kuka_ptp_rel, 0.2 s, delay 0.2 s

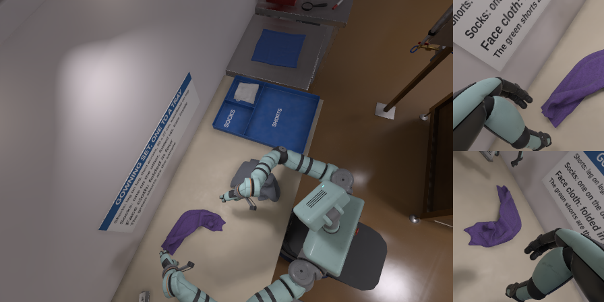R joints 112 23 -42 87 103 -121 87, 549 102 162, 0 0 -100, 84 54 0, 52, tips 13 7 104, 18 72 106, 3 71 106. L joints 91 86 -44 68 117 -88 23, 661 461 142, 4 -1 -100, -99 16 -5, 52, tips 13 -7 104, 18 -72 106, 4 -71 105. Torso joints 98. Base. Camera 390 227 1213, 27 -29 -92, -87 -49 -10

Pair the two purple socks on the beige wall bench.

R: GRIP(52.3)
L: PTP_REL {A1 1.00, A2 -0.20, A3 -1.78, A4 3.59, A5 -4.13, A6 0.16, A7 8.95}
L: GRIP(52.5)
